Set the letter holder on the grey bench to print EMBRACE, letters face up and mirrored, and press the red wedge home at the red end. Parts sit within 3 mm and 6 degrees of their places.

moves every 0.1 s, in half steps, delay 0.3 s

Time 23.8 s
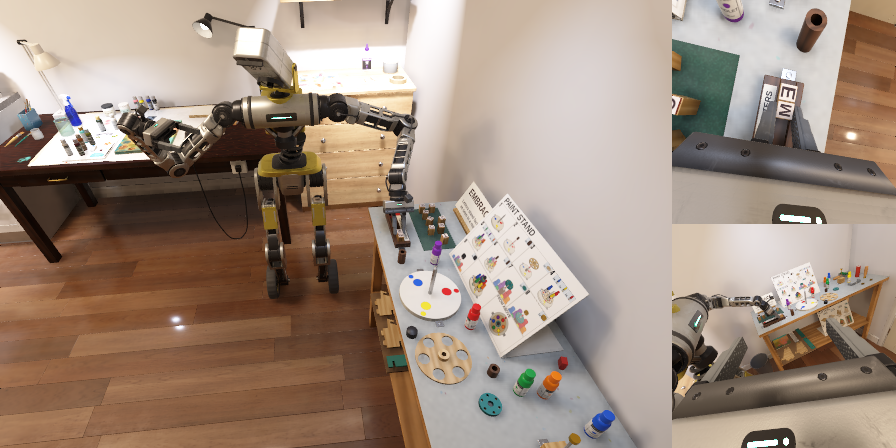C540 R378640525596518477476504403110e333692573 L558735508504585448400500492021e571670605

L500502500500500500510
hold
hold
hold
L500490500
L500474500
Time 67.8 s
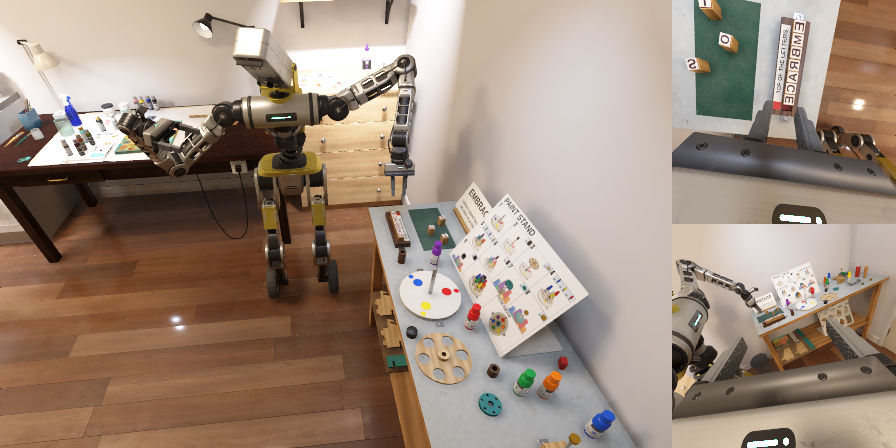C540 R378640525596518477476504403110e334692573 L560709540501596471400501502031e567614613

L582500575542522493500
L580502573539520492500
L576502568533518492500
L564502557525514494500
L549500541517508495500
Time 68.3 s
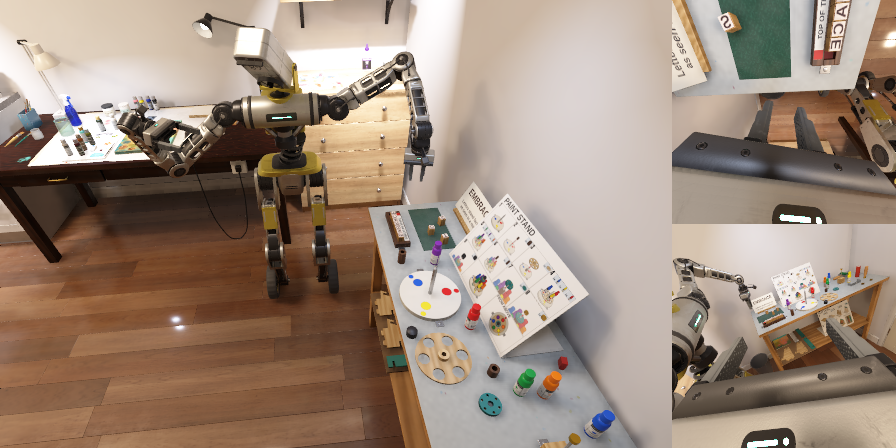C540 R378640525596518477476504403110e333691573 L580704557502600508402500522031e566612614

L529500526510504497500
hold
hold
hold
hold
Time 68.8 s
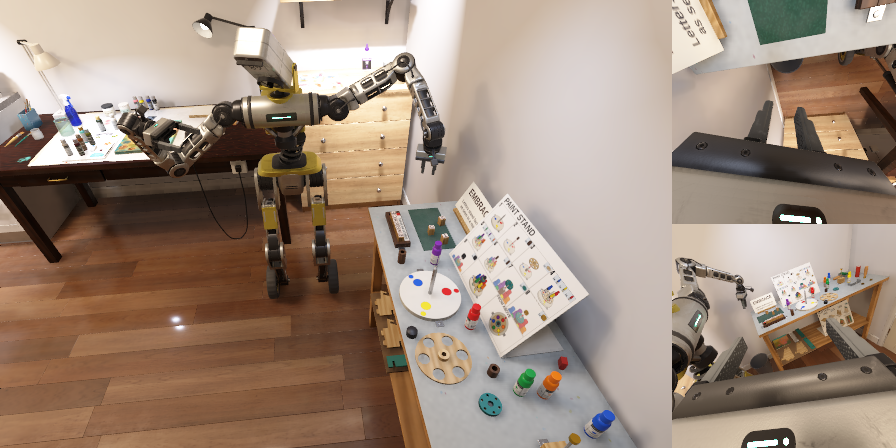C540 R378640525596518477476504403110e333691573 L593704569507597525405499530031e566612612

hold
B502500500
B507500500
B513500500
B520500500
B525500501
B530500501
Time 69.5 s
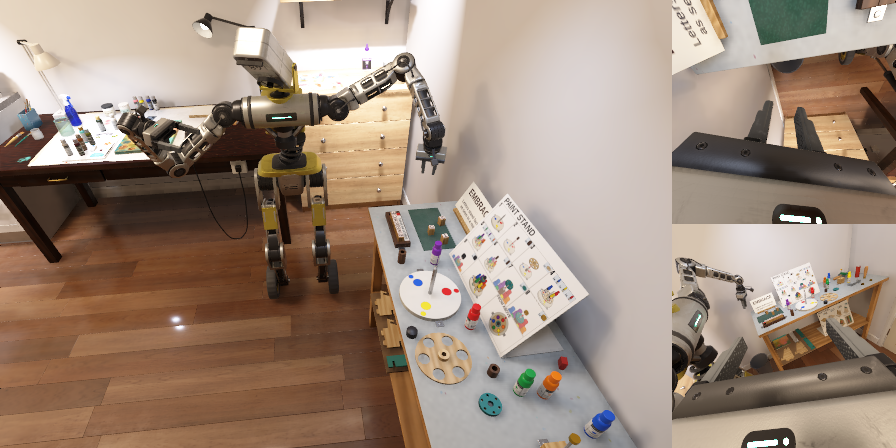C540 R378640524596518477476503403110e334691572 L593704568507597524405500530031e566612610

B535500500
B541500500
B546500501
B550500501
B553500501
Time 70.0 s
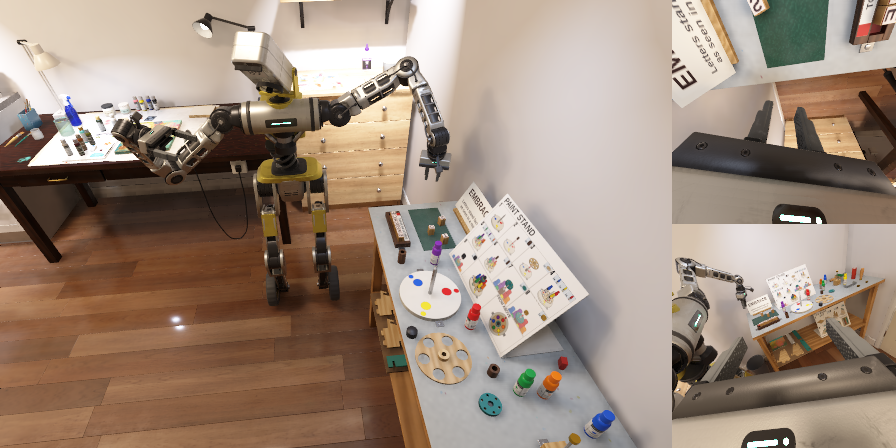C540 R379640510596518477476503403110e335691558 L594704554507597524405500530031e567612597

B557500501
B561500501
B565500501
B568500501
B570500501
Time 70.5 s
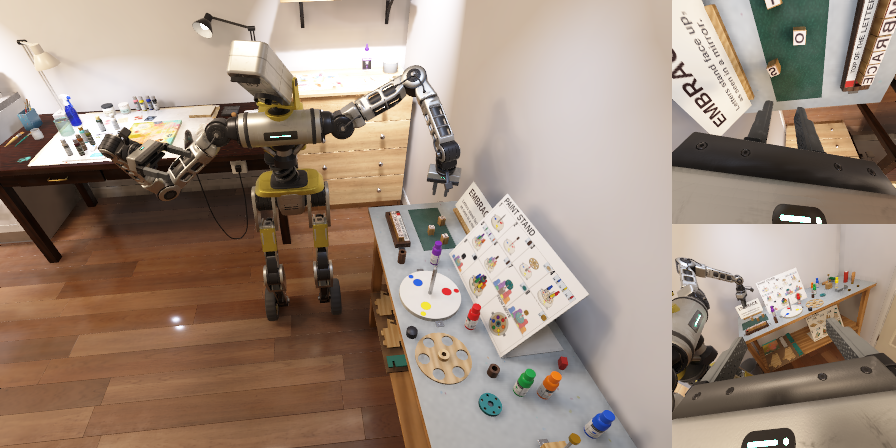C540 R382640483596518477476503403110e337691531 L597704527507597524405500530031e570612570

B571500501
B573500501
B575500501
B575500501
B575500501
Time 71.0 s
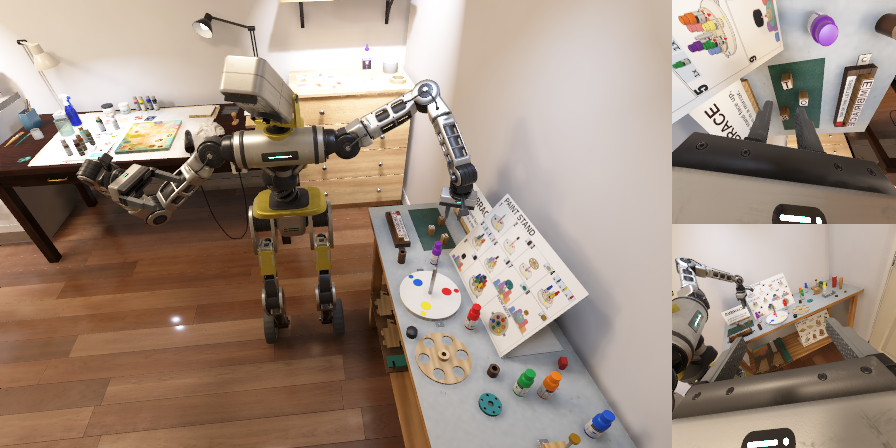C540 R385640446596518478477504403110e341691494 L600704491507597525404500529031e573612534

B575500501
B575500501
B573500501
B572500501
L501500502 B570500501
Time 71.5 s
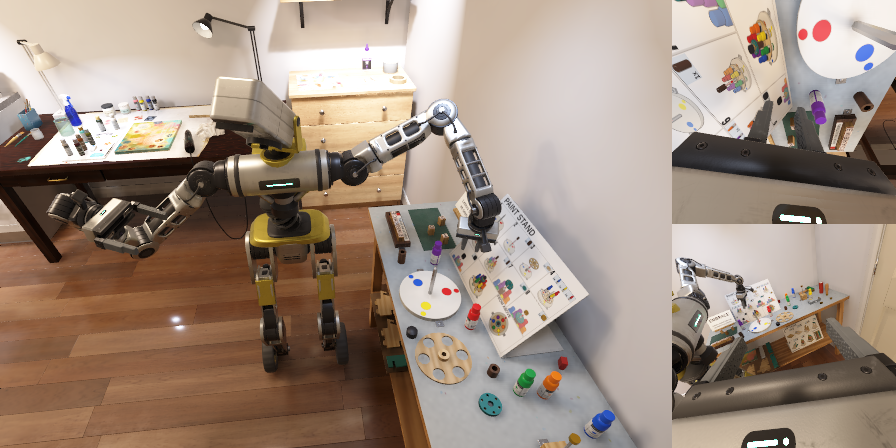C540 R390640401596518478477504403110e345691445 L604704448507597525404500529031e577612486

B567500501
B564500501
B561500501
B558500501
B554501501
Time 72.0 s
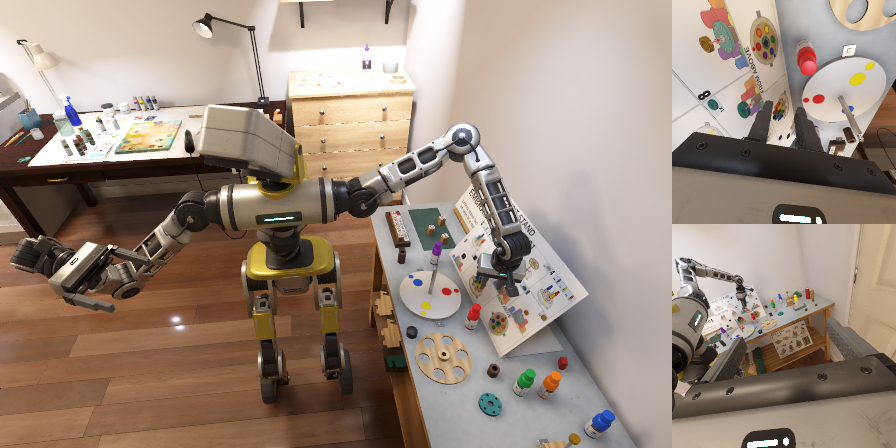C540 R393640367596518478477504403110e348691415 L608704414507597525404500529031e580612457

B550501501
B545500500
B540499500
B535500500
B530500501
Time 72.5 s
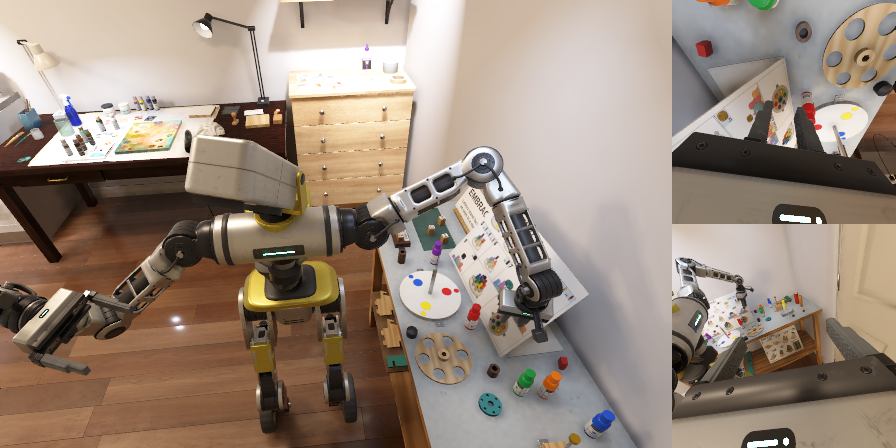C540 R397640337596518479478504403110e352691384 L611704385507597525404500528031e583612427

B525500501
B520500500
B514500500
B507500500
hold
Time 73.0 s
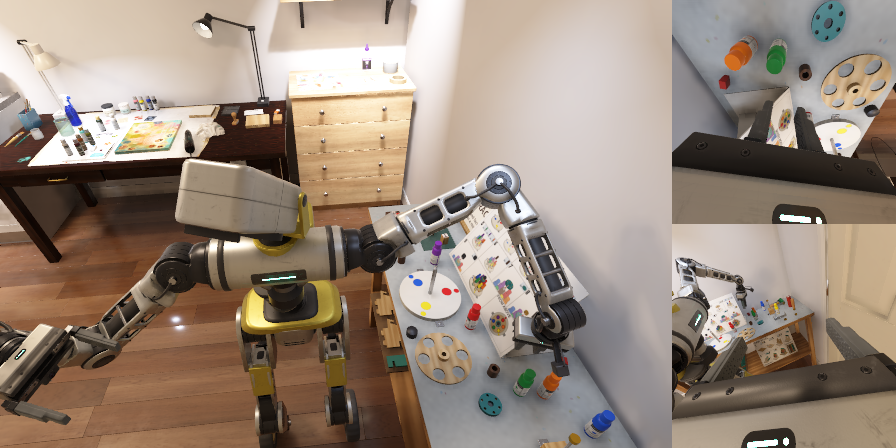C540 R399640318596519479478504403110e354691366 L613705367507597525404500528031e585612409

hold
hold
hold
L520500502
L541500504
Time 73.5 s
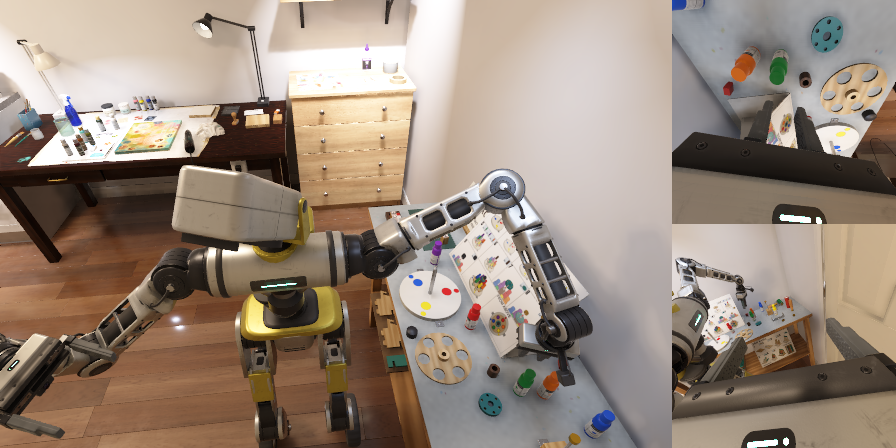C540 R399640315596518479478504403110e354691363 L613704364507597525404500528031e586612406

L565502507502502499500
L585504509
L597506509502504499500
L600512512501504497500
L593530517501504497500
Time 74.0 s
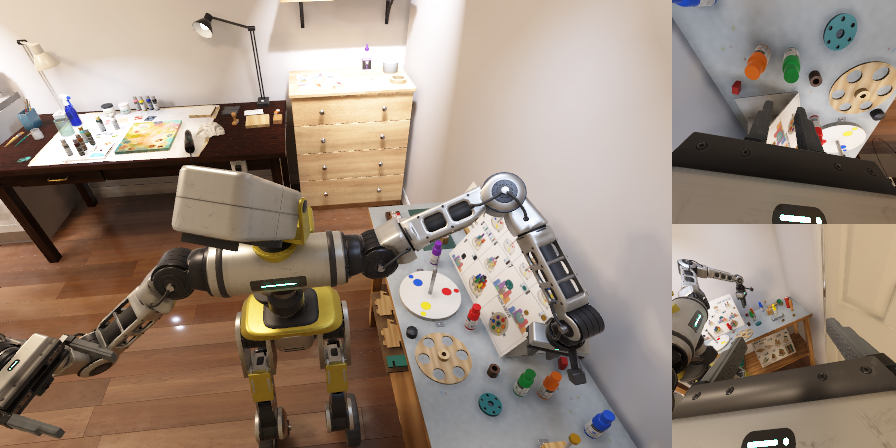C540 R399640315596518479478504403110e354691363 L624705364507596525404500529031e588617404

L582550520
L560572525
L538586528501502497500
L520580523
L509562516
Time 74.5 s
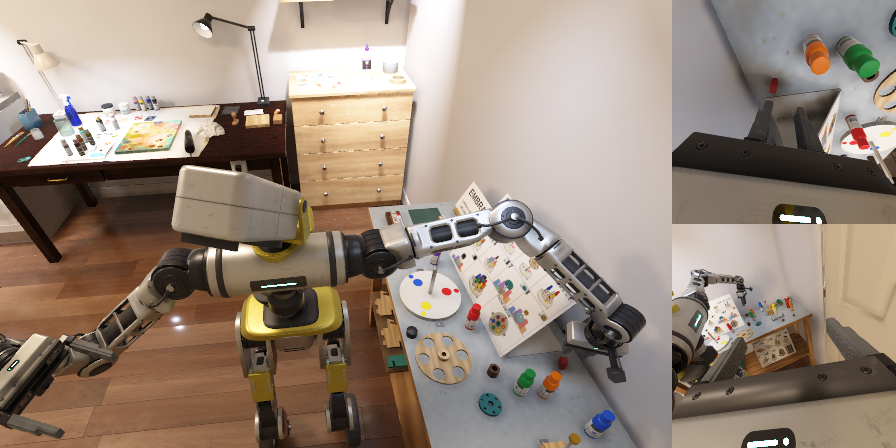C540 R399640315596518479478504403110e354692363 L648713368508596526405499531031e594636400

L503540510
L502526506500500500500
L501512504
hold
hold
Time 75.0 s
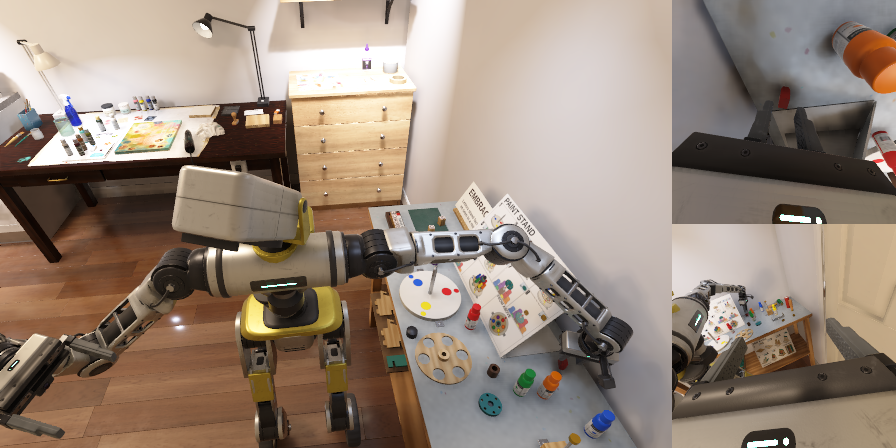C540 R399640315596518479478504403110e354691363 L651729373509596526405500532031e595646400

hold
L501508502
L501516504500498500500
L502522506
L502524506500496500500
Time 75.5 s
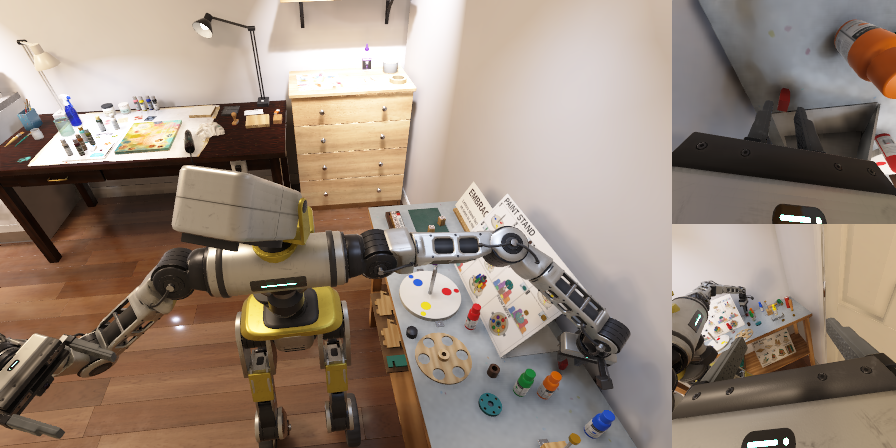C540 R399640315596518479478504403110e354691363 L651730374509596526405500532031e595647400

L502524506500498500500
L502520506
L501516504
L503510503500500500469
hold
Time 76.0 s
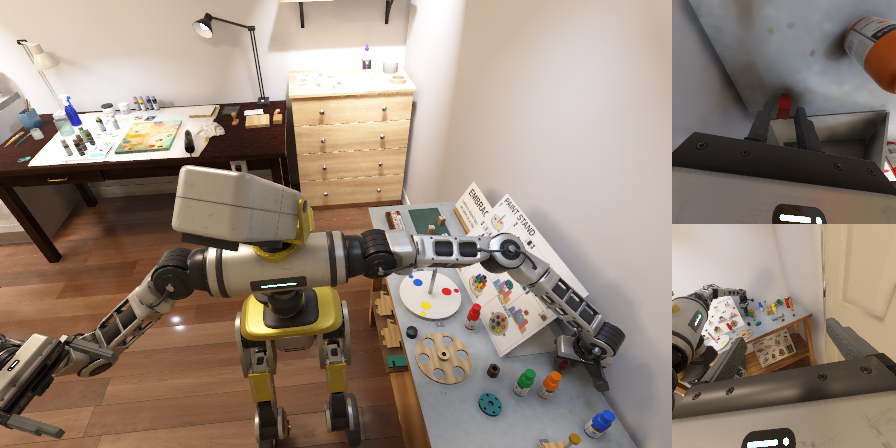C540 R399640315596518479478504403110e354691363 L652736375508596526405500530031e595653399

L500502500
hold
L497498499
L496484495
L497466490
L495440485
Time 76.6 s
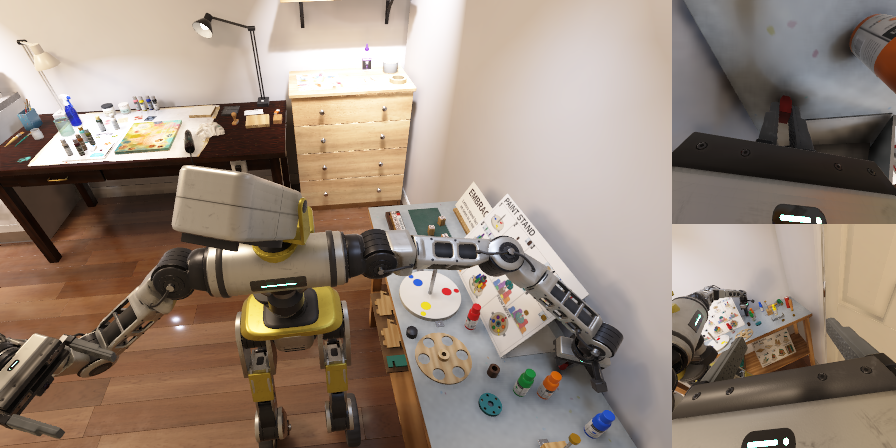C540 R399640315596518479478504403110e354691363 L652738376508596526405500530015e594655399

L493420479
L490408476
L485406471
L466414471
L445426473500502500500
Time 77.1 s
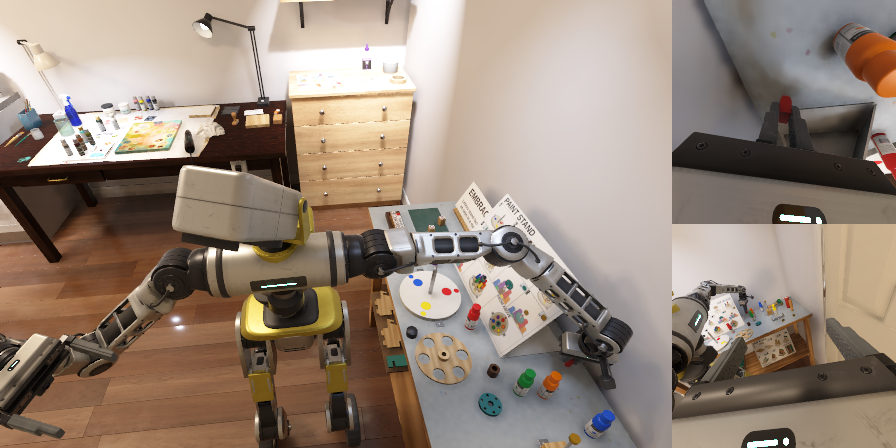C540 R399640315596518479478504403110e354691363 L651726372508596526405500530015e595645399

L426450479500518500500
L415470483501536502500
L419488488501558502500
L428496491501576502500
L435500493499584503500
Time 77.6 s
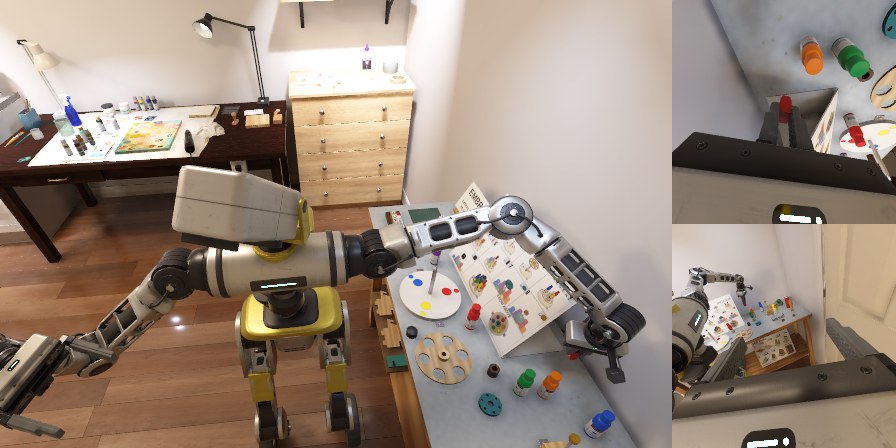C540 R399640315596518479478504403110e354691363 L640706365511596526406501535015e591625402

L439500492499586503500
L441500492501582502500
L441500493500572500500
L450500495500554500500
L463500495500536500500
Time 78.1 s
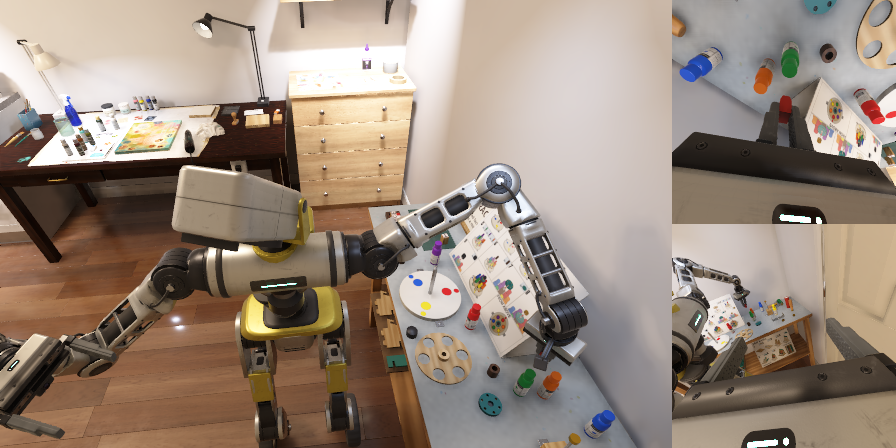C540 R399640315596518479478504403110e354691363 L621704363524596514449500586015e584610410

L480502496501518502500
L494502500501506502500
L500500500
hold
hold
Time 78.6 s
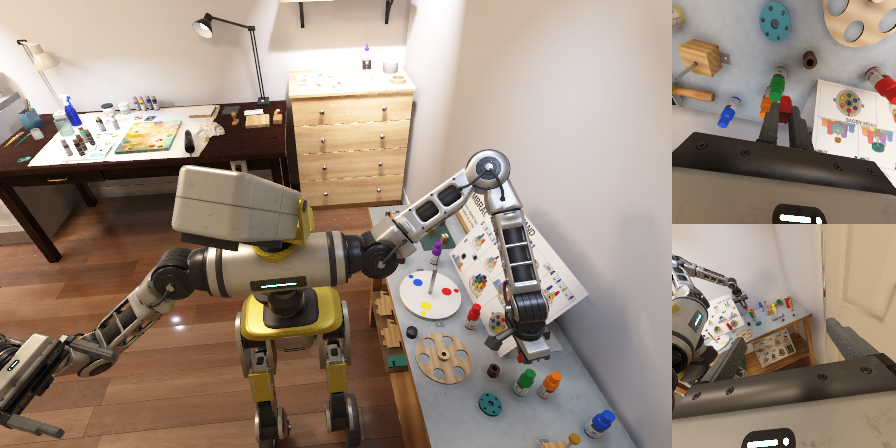C540 R399640315596518479478504403110e354691363 L609704362528596503491500600015e580606415

hold
B498500500
B494500500
B489500500
B483500500
B476500500
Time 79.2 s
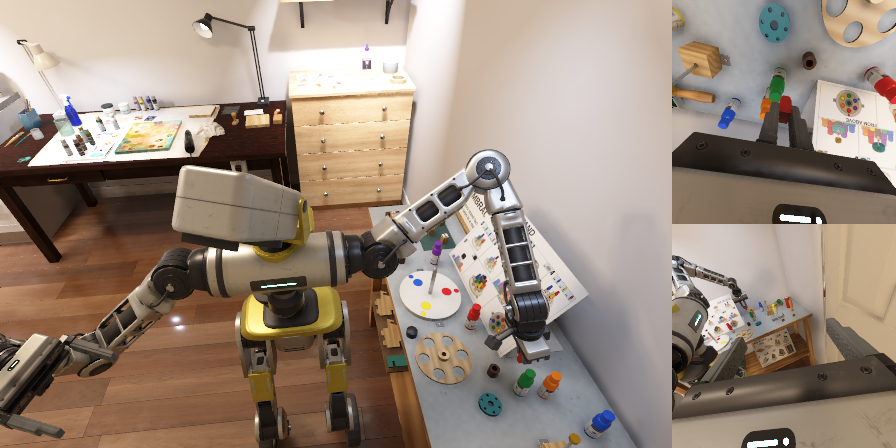C540 R399640315596518479478504403110e354691363 L609704362527596503491500600015e580606415

B470500500
B465500500
B460500500
B455500500
B450500500
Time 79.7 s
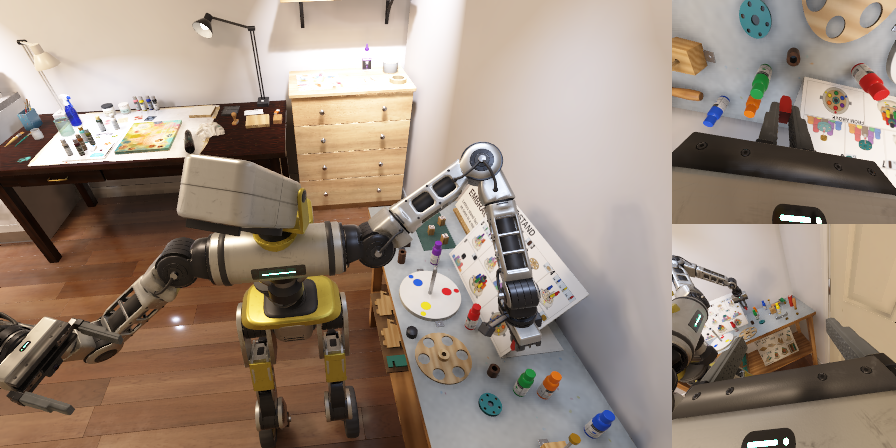C540 R398640325596518479478504403110e353691373 L608704372527596503491500600015e578606425

B446500500
B442500500
B438500500
B435500500
B432500500
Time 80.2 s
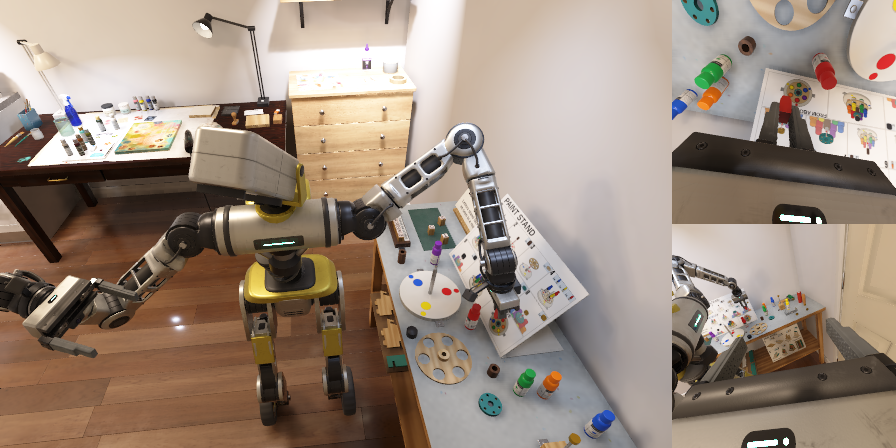C540 R395640350596518479478504403110e350691398 L606704397527596503491500600015e576606450

B430500500
B428500500
B427500499
B425500499
B425500500
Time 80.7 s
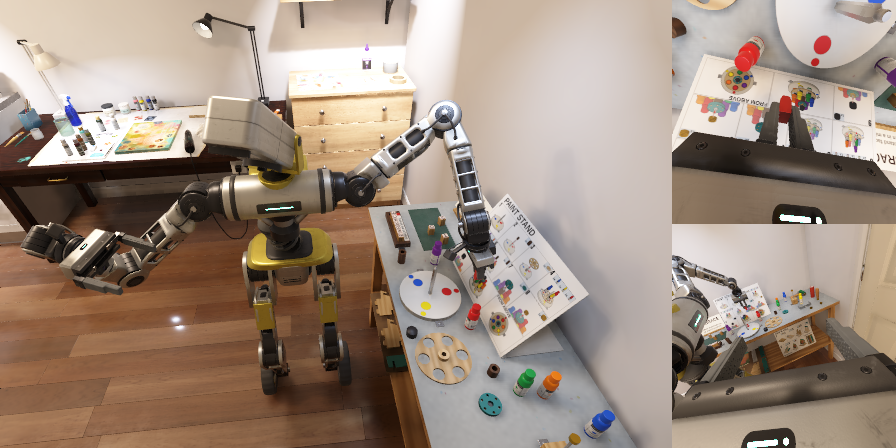C540 R392640385596518479478504403110e347692433 L602704432527596503491500600015e572606485

B425500500
B426500500
B427500500
B428500500
B430500500
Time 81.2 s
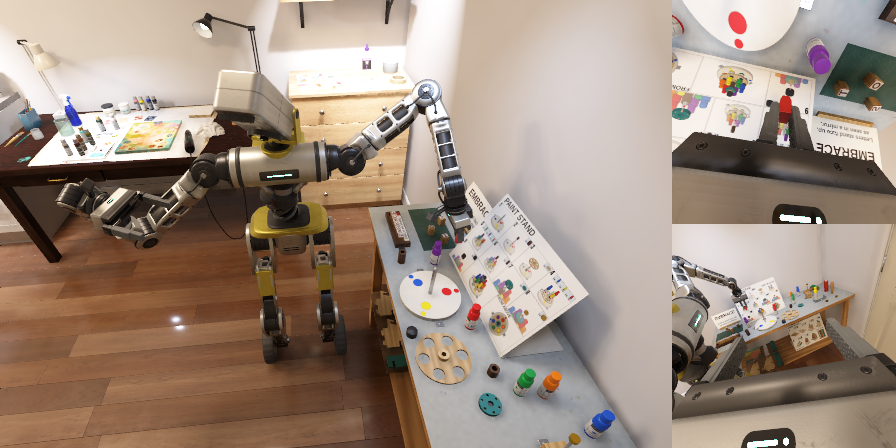C540 R387640425596518479478504403110e342692473 L598704471527596502491500600015e568606524

B433500500
B436500500
B439500500
B443500500
B447500500
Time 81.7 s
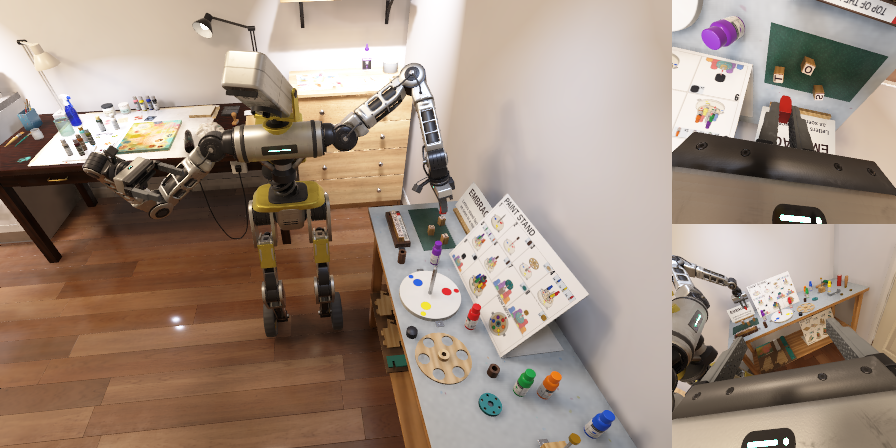C540 R384640463596518479478503403110e338692511 L594704509527596502491500600015e564606562

B452500500
B457500500
B462500500
B467500500
B472500500
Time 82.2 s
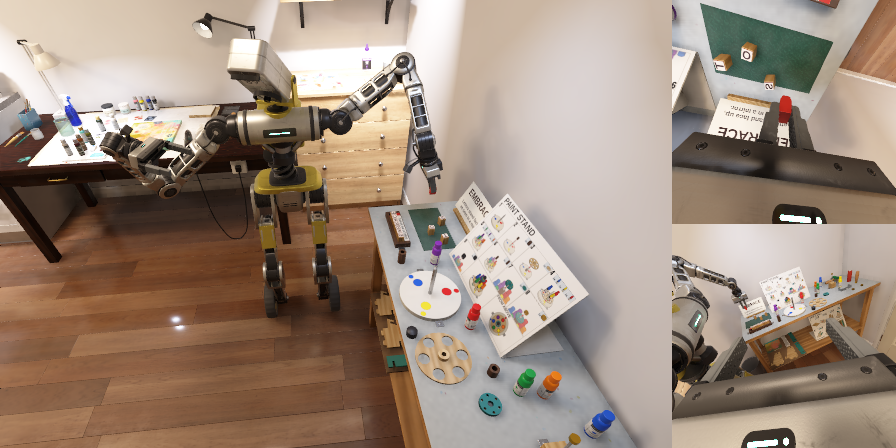C540 R380640493596518479478503403110e335692540 L591704539527596502491500600015e561606592

B478500500
B484500500
B490500500
hold
hold
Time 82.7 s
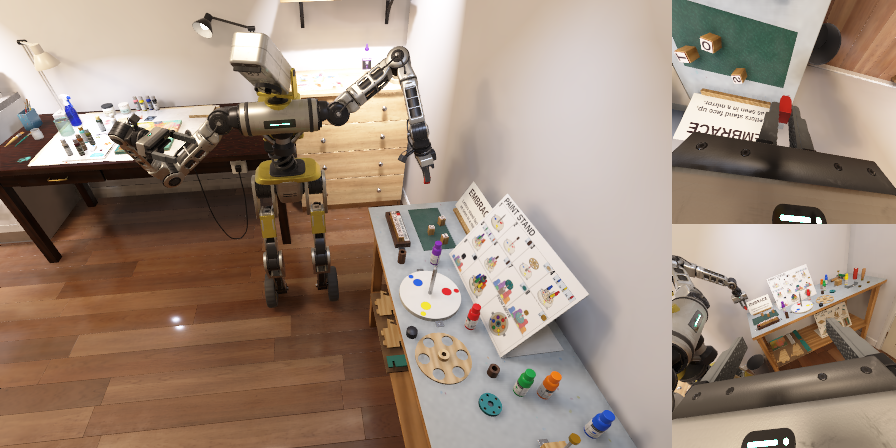C540 R379640510596518479478503403110e334692559 L589704557527596502491500600015e559606610

hold
hold
hold
L495516491
L488536481
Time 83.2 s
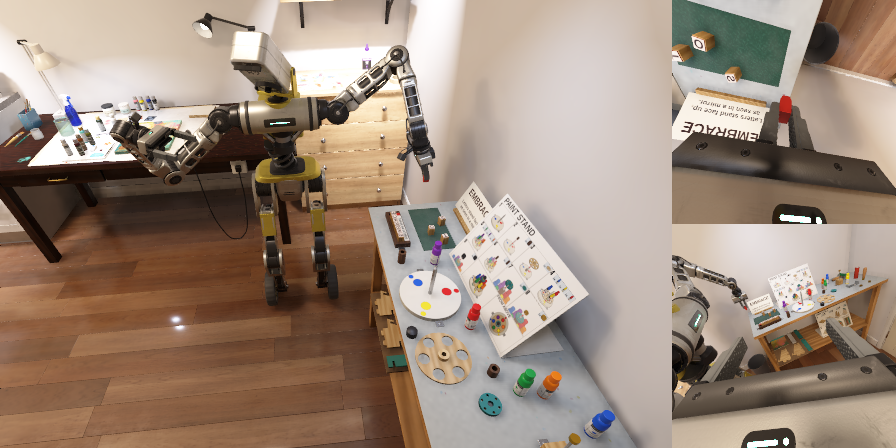C540 R379640512596518479478504403110e333692559 L589704558527596503491500600015e559606611

L480562469
L475580460
L476592457
L477594461
L483582474
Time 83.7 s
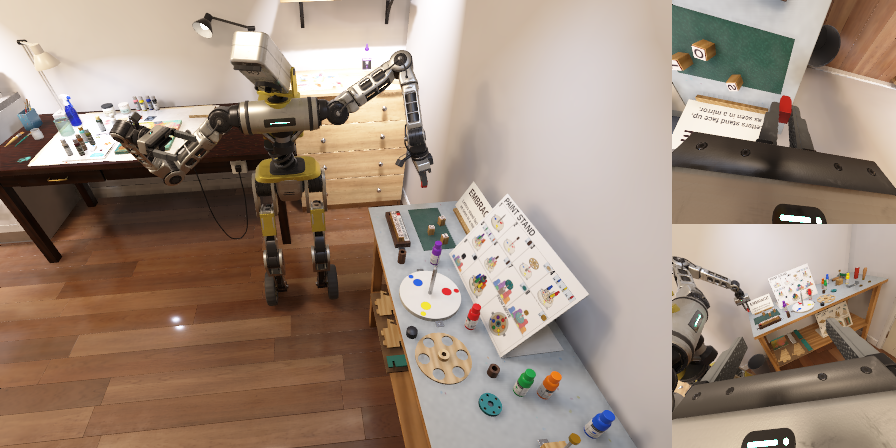C540 R378640512596518479478504403110e333691560 L587711554527596503491500600015e563611607

L491566486
L498544494
L499528498
L500516500
L498508501
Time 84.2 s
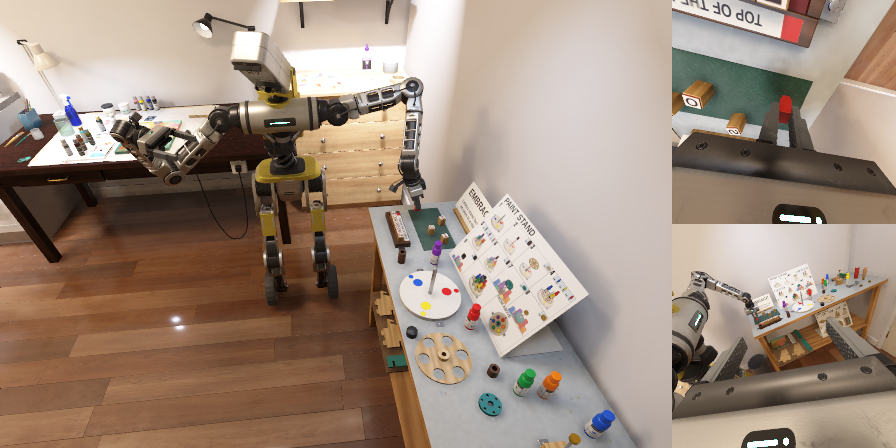C540 R379640512596518479478504403110e333691560 L581735546527596503491500600015e573635598

L498504501
hold
hold
L500500500500500500500
hold
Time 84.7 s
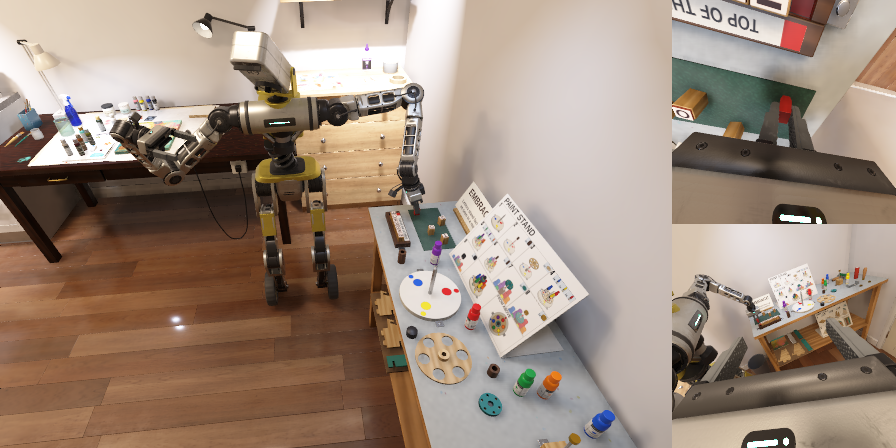C540 R378640512596518479478504403110e333691560 L582737546528596502491500600015e574636598

hold
hold
L500500500500500500517
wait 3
L500494500
L499478498
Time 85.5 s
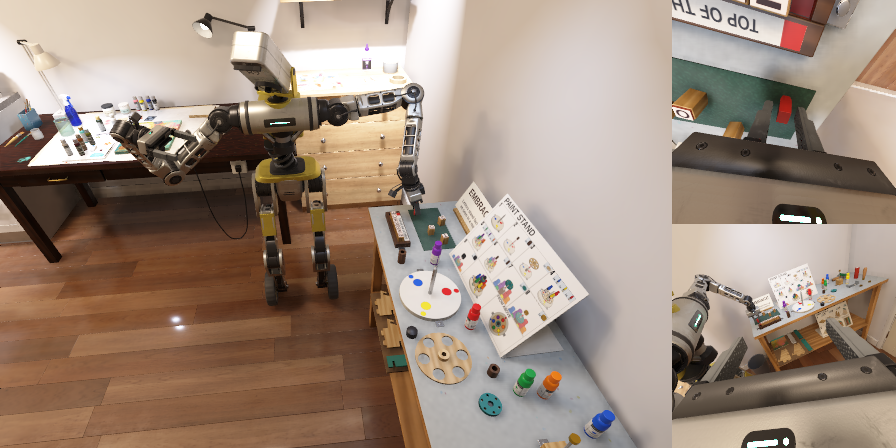C540 R379640512596518479478504403110e333692560 L582737546528596502491500600032e573636598

L499466498498490507500
L500470500495462518500
L501482502493438530500
L500490500486424534500
L500494500481418533500
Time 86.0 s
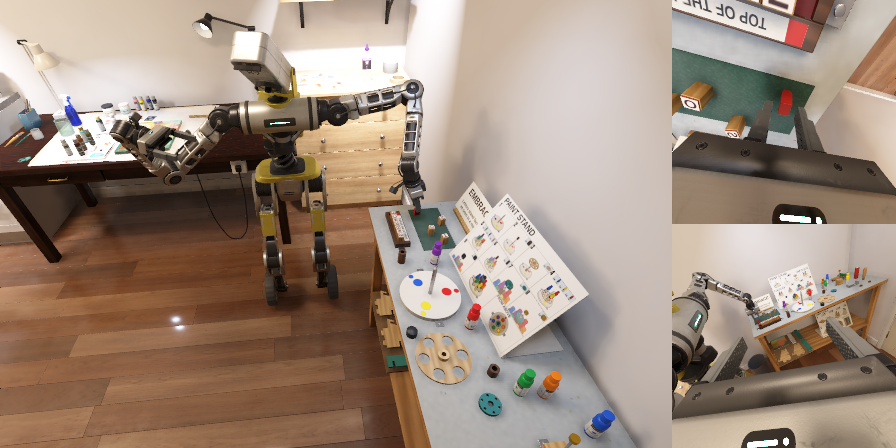C540 R378640512596518479478504403110e333691560 L581732546522598504479501598032e573632599

L500494500476418531500
L500494500471418528500
L500494500465418524500
L499494503464420518500
L499496504464424511500
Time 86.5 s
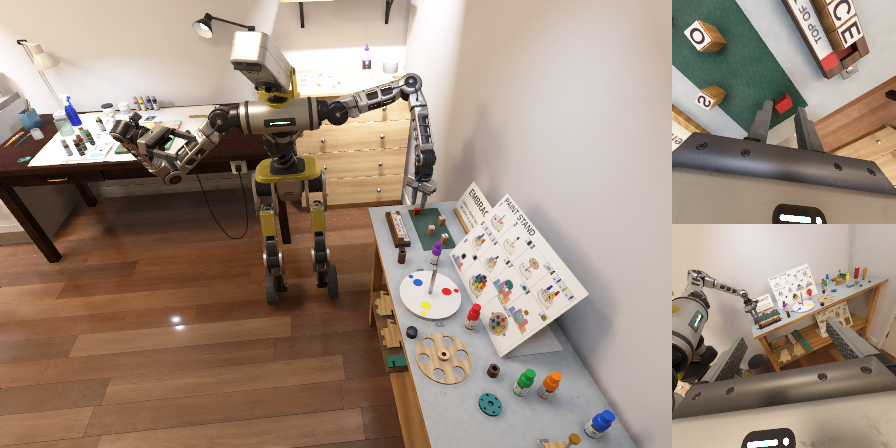C540 R379640512596518479478504403110e333691560 L582730546495600493424501565032e571628602

L501498504468432506500
L501500502475448502500
L500502500483468499500
L500502500494486500500
L500500500498496501500
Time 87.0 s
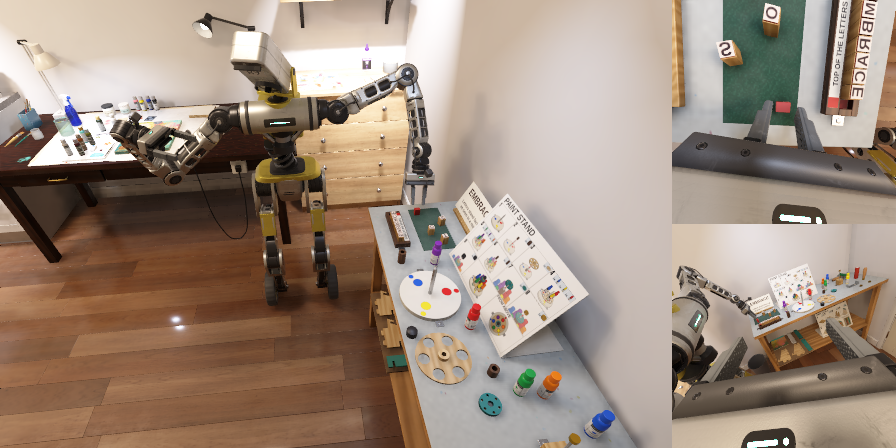C540 R379640512596518479478504403110e333691560 L582729547500591459400500501032e568621609

hold
hold
L499508498
L499514498
L500520500
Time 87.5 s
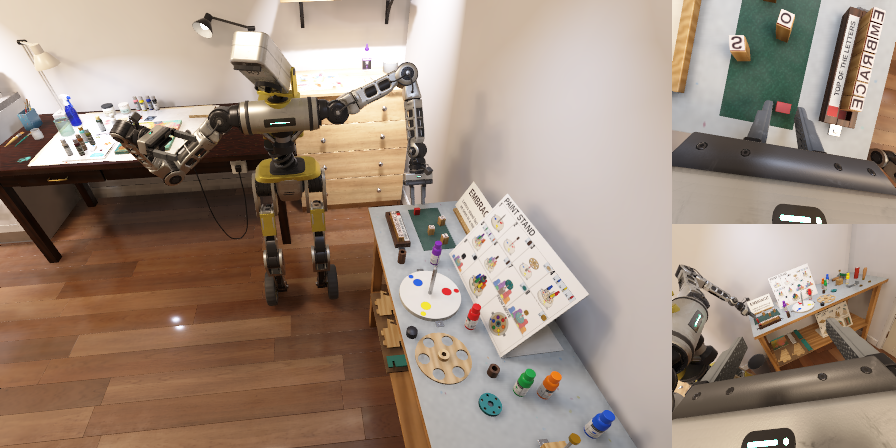C540 R379640512596518479478504403110e333691560 L582729547504589454400500491032e567620609

L501522502
L498522501
L498520501
L500514500
L502510499
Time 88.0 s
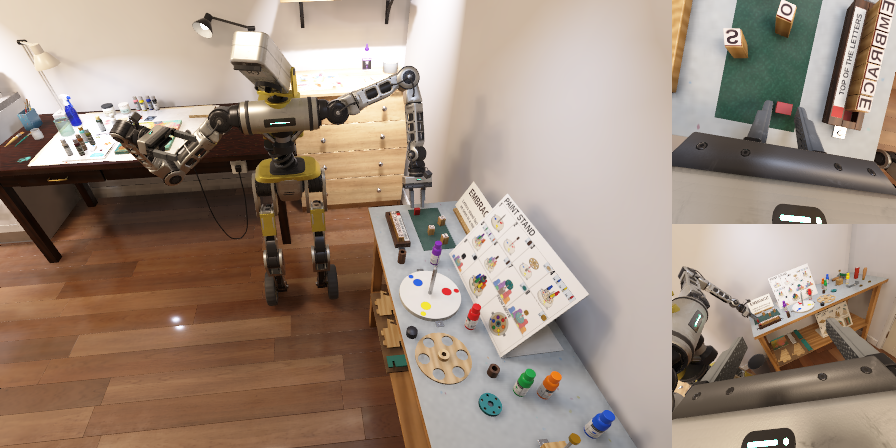C540 R379640512596518479478504403110e333691560 L581734547504589454400500491032e569623607

hold
hold
hold
L500500500500500500469
hold
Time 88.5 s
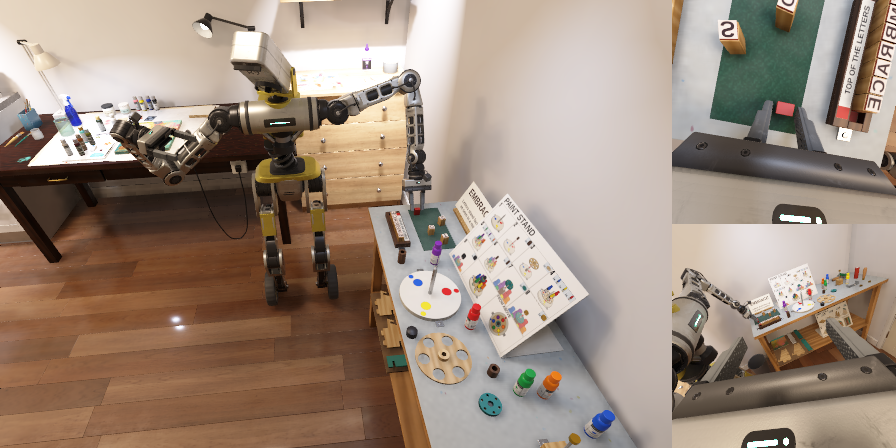C540 R379640512596518479478504403110e333691560 L582737547504589454400500491032e570625606

hold
hold
L498490501
L498470501
L482450497
L453440492
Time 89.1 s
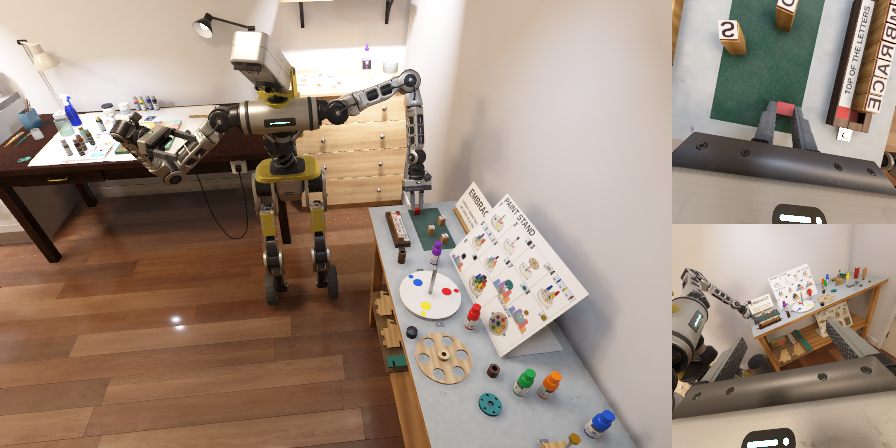C540 R379640512596518479478504403110e333691560 L581736547504589454400500491021e570625606

L422452487
L402478483500502500500
L402504483e488472403
L420522487e500504420
L448528494e508522447
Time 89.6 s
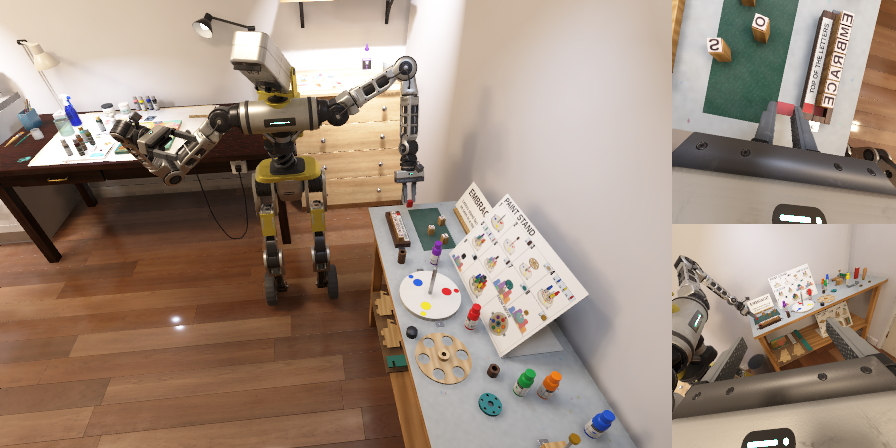C540 R378640512596518479478504403110e333691560 L570724545504589454400500491021e565611601

L474526498e512526473
L494518500e510518491
L500508500e504510499
Le501502502
L500500500
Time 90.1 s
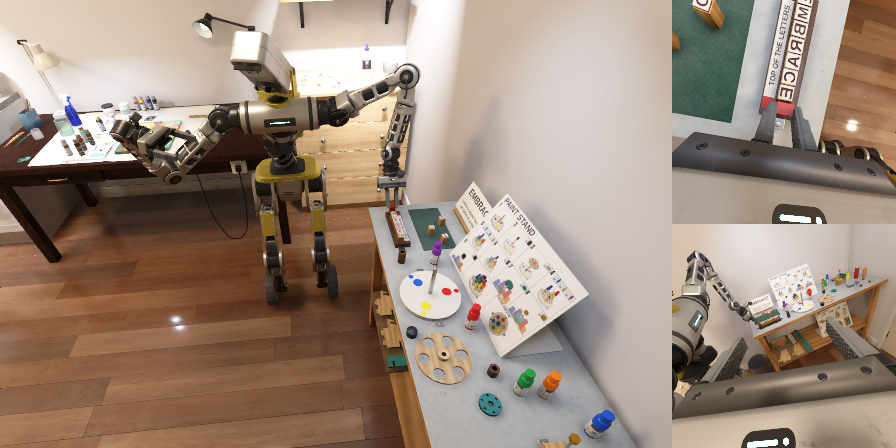C540 R379640512596518479478504403110e333691560 L554730542504589454400500491021e564611582

hold
L500502500
L499504498
L501508497
L501510497
L499510498
